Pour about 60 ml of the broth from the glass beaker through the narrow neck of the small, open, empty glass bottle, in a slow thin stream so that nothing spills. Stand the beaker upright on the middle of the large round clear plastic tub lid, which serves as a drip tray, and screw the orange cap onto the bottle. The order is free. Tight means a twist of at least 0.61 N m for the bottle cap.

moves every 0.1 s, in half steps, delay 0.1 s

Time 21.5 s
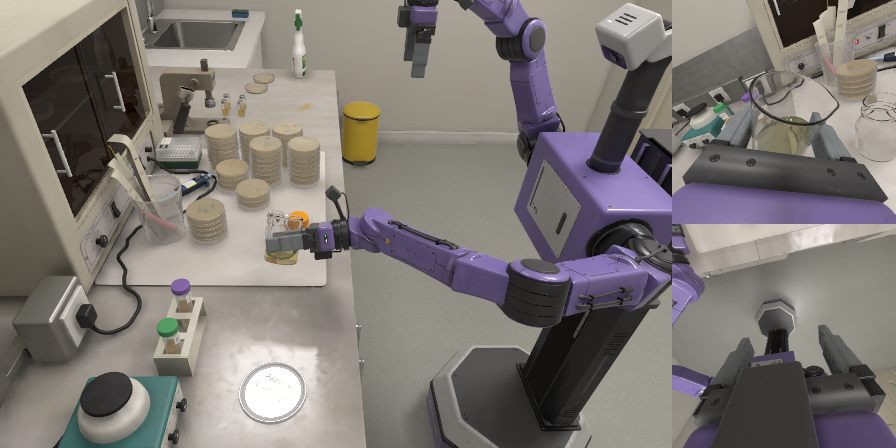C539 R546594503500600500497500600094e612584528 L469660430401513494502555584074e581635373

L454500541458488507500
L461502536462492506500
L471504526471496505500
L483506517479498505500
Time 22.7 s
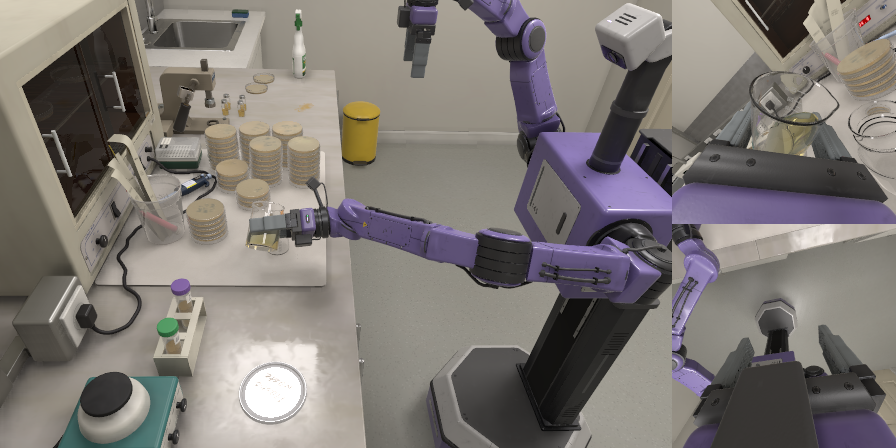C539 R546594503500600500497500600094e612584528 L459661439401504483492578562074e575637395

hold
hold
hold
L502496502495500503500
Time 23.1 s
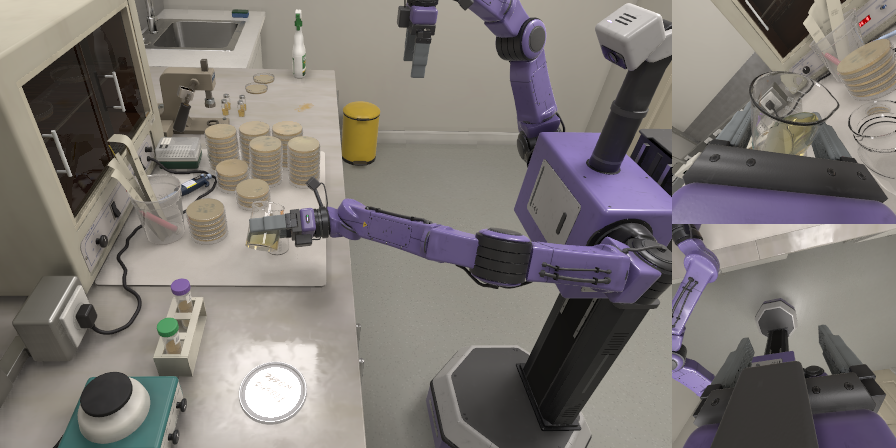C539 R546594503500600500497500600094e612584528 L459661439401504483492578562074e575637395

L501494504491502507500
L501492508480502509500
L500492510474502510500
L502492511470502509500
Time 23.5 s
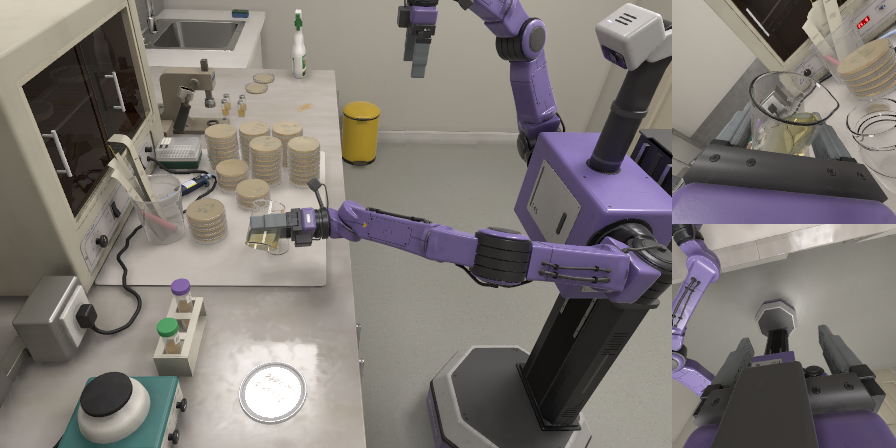C539 R546594503500600500497500600094e612584528 L459660440401499484490582557074e575637396

L502492511470502507500
L503494507477500504500
L501494504481500503500
L502494502487500502500e500502500
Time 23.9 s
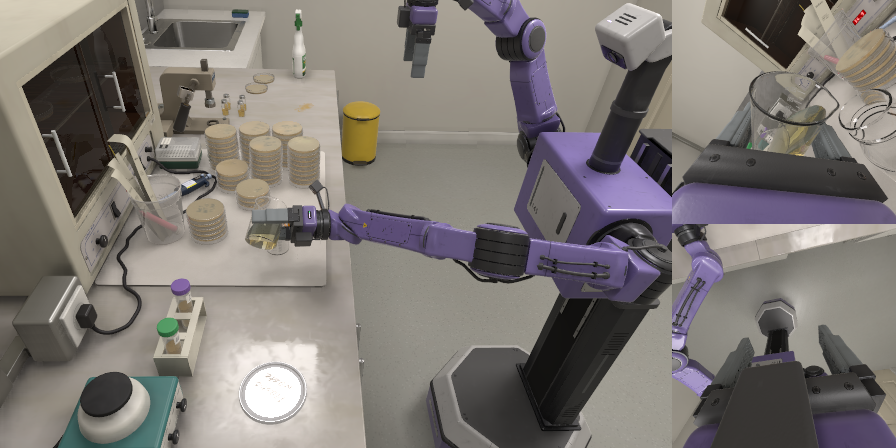C539 R546594503500600500497500600094e612584528 L460659442401493485487589543074e575636398

L502494502489500502500
L502496500492500501500
L502496500494500501500
L502496500496500501500
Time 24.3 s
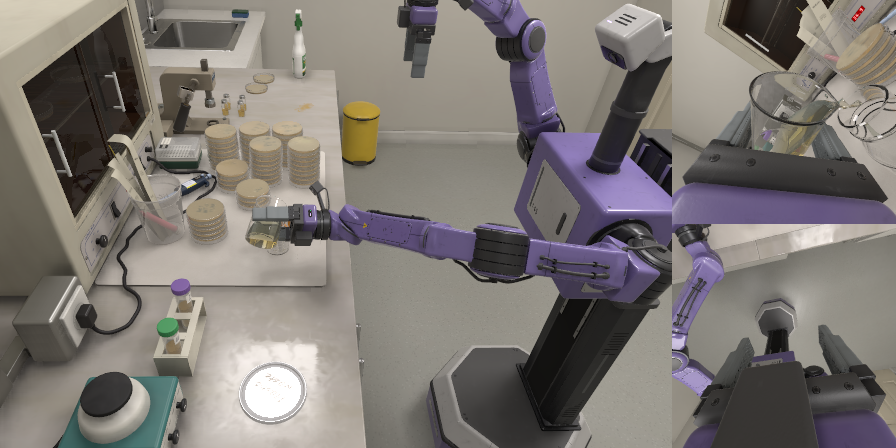C539 R546594503500600500497500600094e612584528 L460659442401491486486592537074e575636398

L500496500496500501500
hold
L500496500496500501500
hold
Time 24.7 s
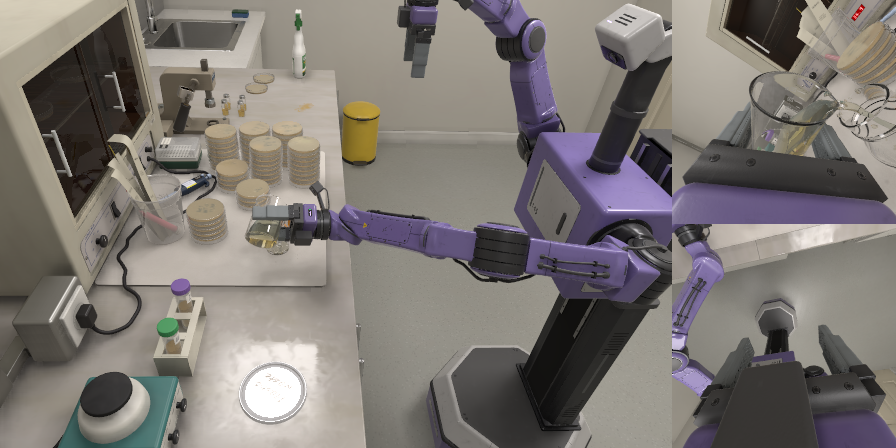C539 R546594503500600500497500600094e612584528 L460658442401490486486593535074e575636399

L502498502496500501500
L502498502
L502498502496500501500
hold
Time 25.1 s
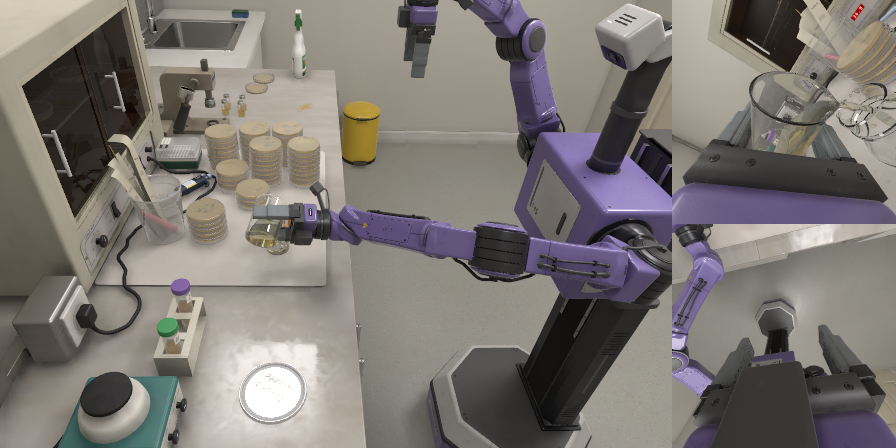C539 R546594503500600500497500600094e612584528 L460658442401489486485593533074e575636399

L500496500
L500496500498500500500
L500496500496500499500
hold
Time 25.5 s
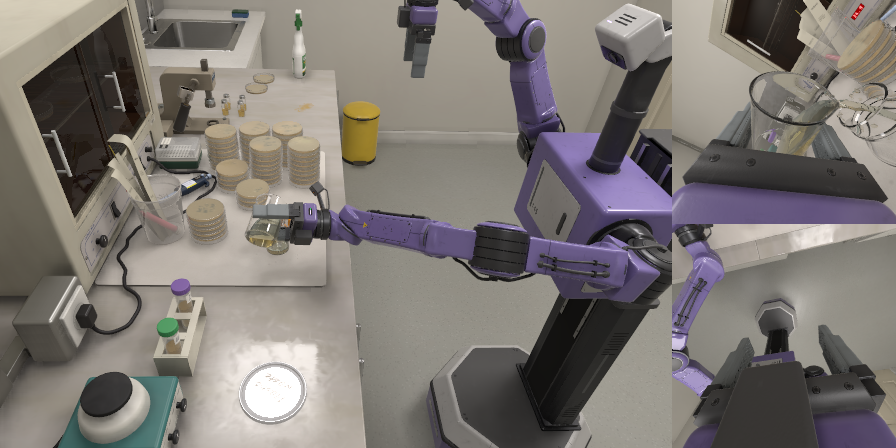C539 R546594503500600500497500600094e612584528 L460658442402489487485594532074e575636399

L502498500496500501500
L502496500496500501500
hold
L500496502496500501500
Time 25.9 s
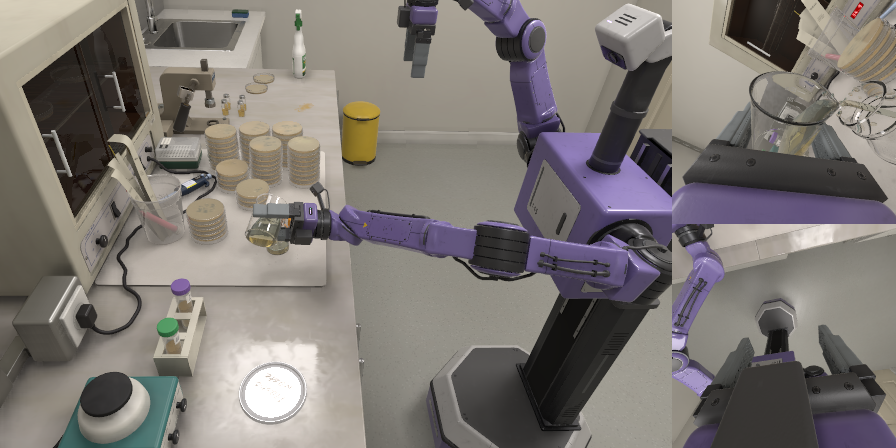C539 R546594503500600500497500600094e612584528 L460657442402488487485594529074e575635399

hold
L500498502496500501500
L502498500
L502496500496500501500
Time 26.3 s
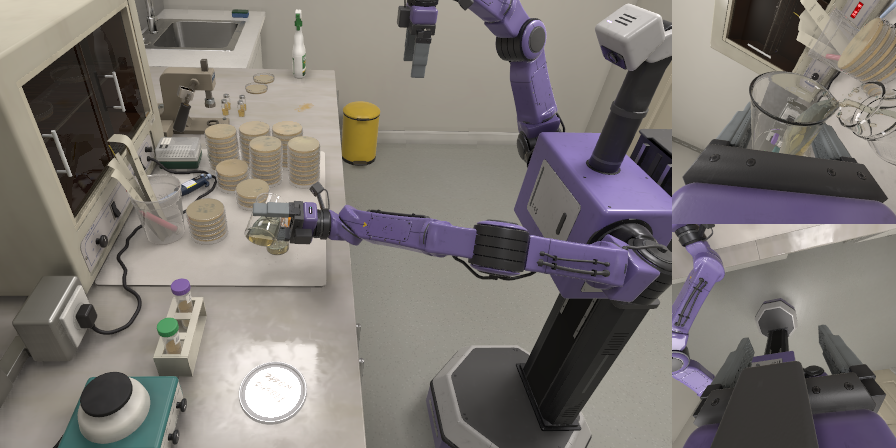C539 R546594503500600500497500600094e612584528 L460657443402488487484595528074e575635399

hold
L500496500496500501500
hold
L500498500496500499500
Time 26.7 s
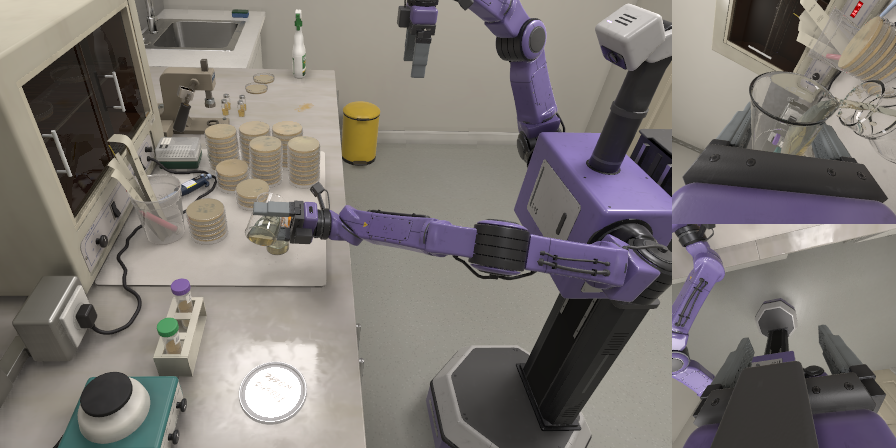C539 R546594503500600500497500600094e612584528 L460657443402487487484595526074e575635400

L502496500496500499500
L502496500496500501500
L502496500496500501500
L500496502496500501500
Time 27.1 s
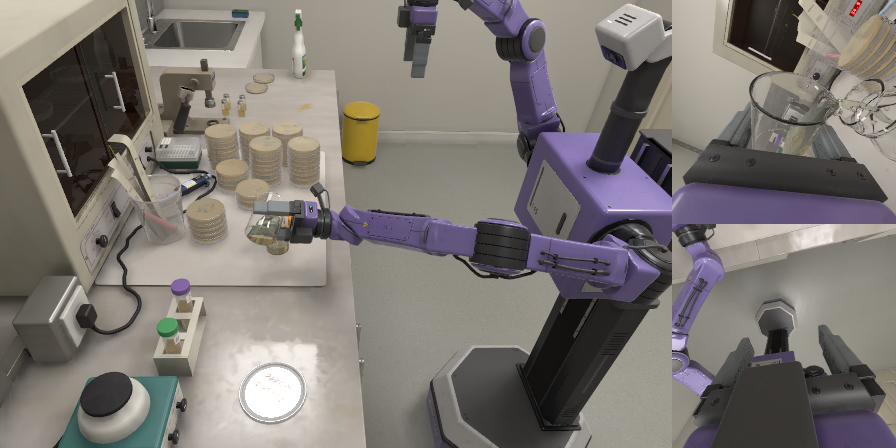C539 R546594503500600500497500600094e612584528 L460656443402486488484596524074e575635400

L500496502496500501500
L502496502496500501500
L502498500496500501500
L502498502
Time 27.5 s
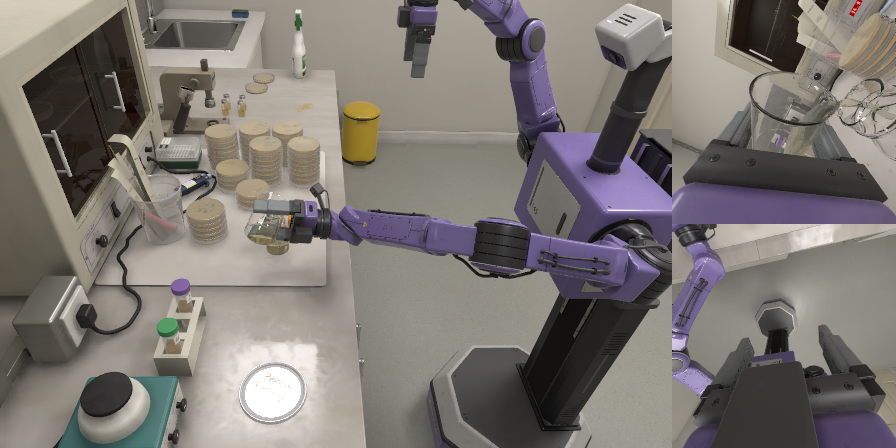C539 R546594503500600500497500600094e612584528 L460656443402485488483596521074e575635400

L500498502496500501500
L500496502
L500498500496500501500
L502498500498500500500
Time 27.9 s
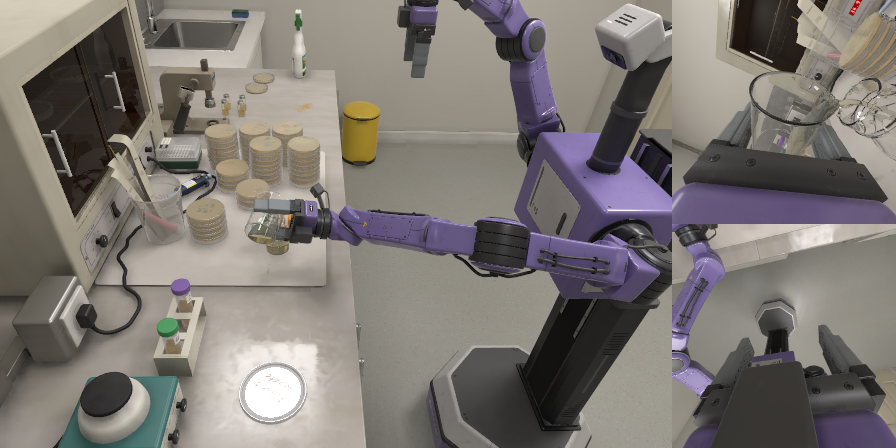C539 R546594503500600500497500600094e612584528 L460656443402485488483597519074e575635400

L502500498502500498500
L501504496513500496500
L499508494523500496500
L499514492534500494500
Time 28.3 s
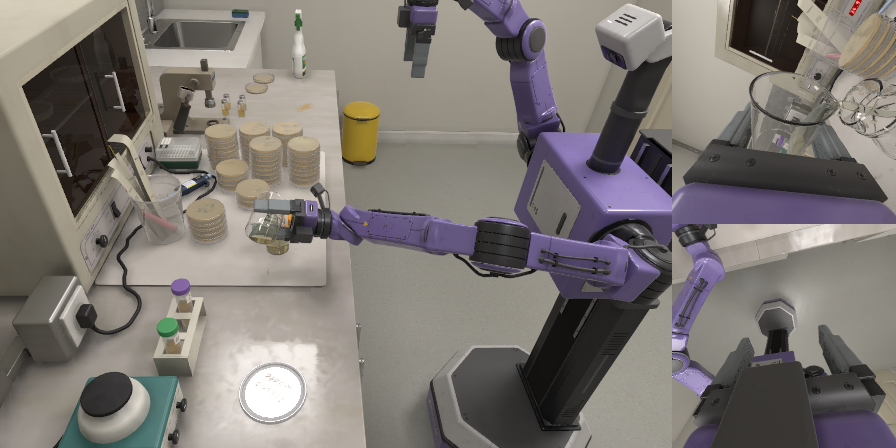C539 R546594503500600500497500600094e612584528 L460656443402487488484596524073e575635400

L499516492540500493500
L500516490542500493500
L499514492540500493500
L499508492531500495500
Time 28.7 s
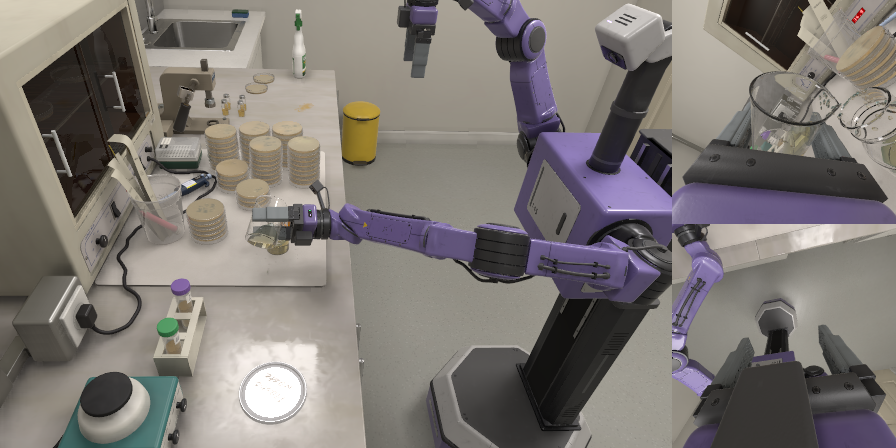C539 R546594503500600500497500600094e612584528 L460659441401493486487589543073e575636398

L499504494523500496500
hold
hold
hold
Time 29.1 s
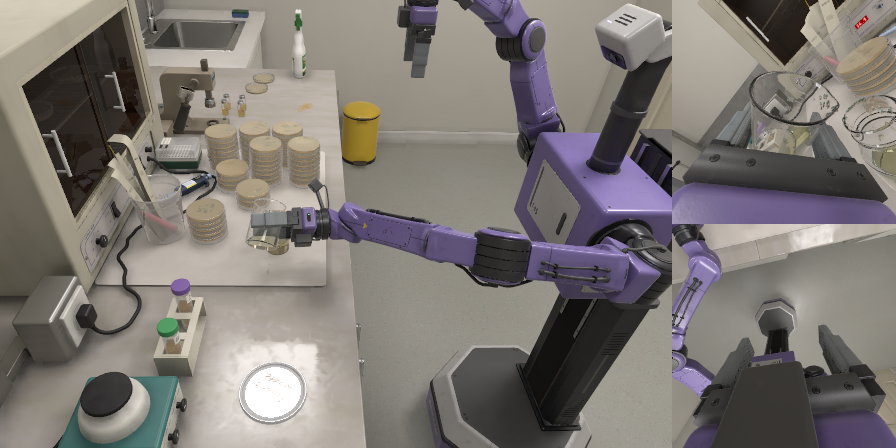C539 R546594503500600500497500600094e612584528 L460660440401497485489583555073e575637396

hold
hold
hold
hold
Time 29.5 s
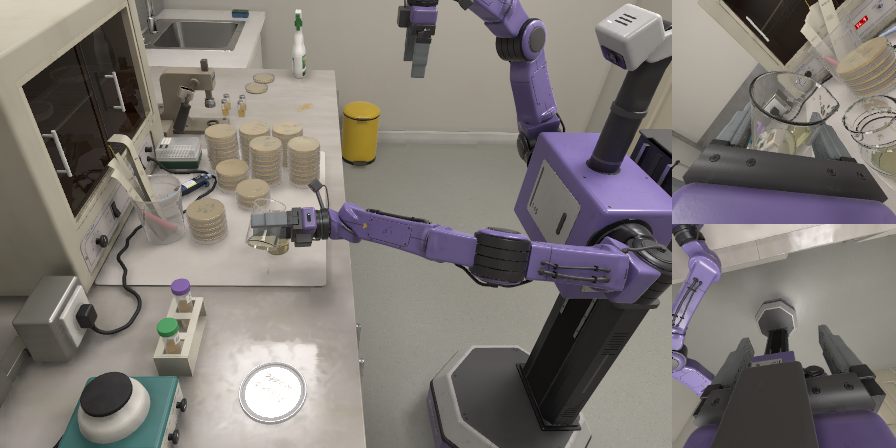C539 R546594503500600500497500600094e612584528 L460660440401497485489583554073e575637396

hold
hold
hold
hold
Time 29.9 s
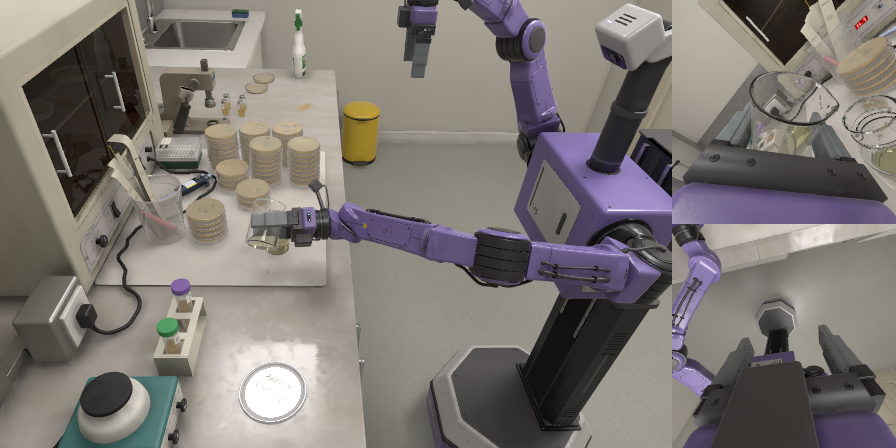C539 R546594503500600500497500600094e612584528 L460660440401497485489583554073e575637396

hold
hold
hold
hold
